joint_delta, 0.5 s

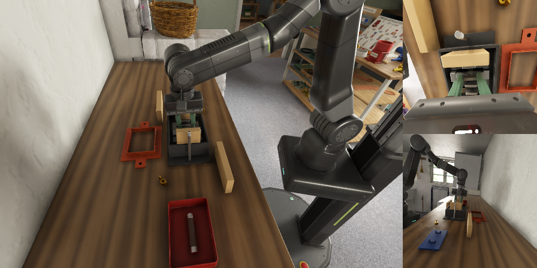R joints -20 34 76 0 73 92, 558 115 73, -7 -3 -100, 95 31 -7, 31. Torso joints 462. Base. Camera 435 614 502, 11 -74 -67, -98 -17 3

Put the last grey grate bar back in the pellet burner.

R500488534499441500490 B500500500
